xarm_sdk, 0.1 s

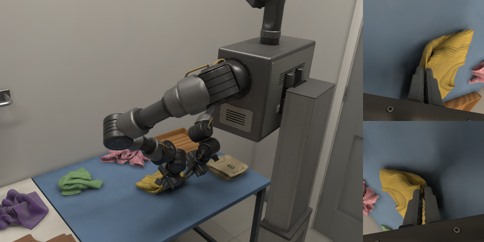R 371 -20 855, 50 3 -86, -85 19 -49, 6. L 394 104 856, 46 -21 -86, 86 -13 49, 3. Base. Camera -455 1086 1755, 56 -71 -41, -77 -63 4
right.set_servo_cartesian([370.8, -19.5, 855.3, -150.5, 6.9, -98.7])
right.set_gripper_position(47)
left.set_servo_cartesian([394.4, 103.7, 855.6, 150.6, 6.7, 77.5])
left.set_gripper_position(21)
base.move(0.0, 0.0, 0.0)

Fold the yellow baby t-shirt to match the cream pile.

right.set_servo_cartesian([354.5, -16.8, 840.1, -150.1, 6.8, -99.1])
right.set_gripper_position(58)
left.set_servo_cartesian([378.2, 106.4, 839.5, 150.2, 6.8, 77.4])
left.set_gripper_position(9)
base.move(0.1, 0.0, 0.0)
